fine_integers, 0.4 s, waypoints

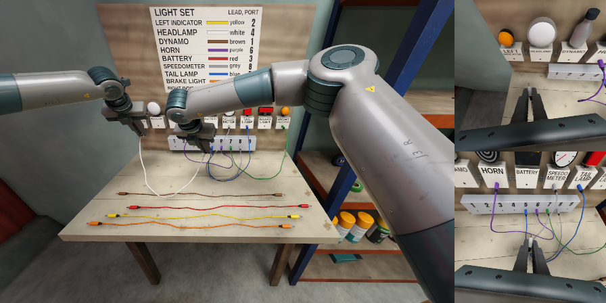R 688 84 133, 55 -14 -82, -23 -97 1, 10. L 758 371 180, 56 12 -82, 20 -98 0, 10. Base. Camera 145 2 448, 86 -1 -51, -1 -100 0
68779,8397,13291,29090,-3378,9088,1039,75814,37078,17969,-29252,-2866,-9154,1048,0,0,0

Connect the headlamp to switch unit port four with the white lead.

75632,12842,8639,29934,-282,9433,34,82252,34807,17630,-29957,168,-9484,0,-7,9,3
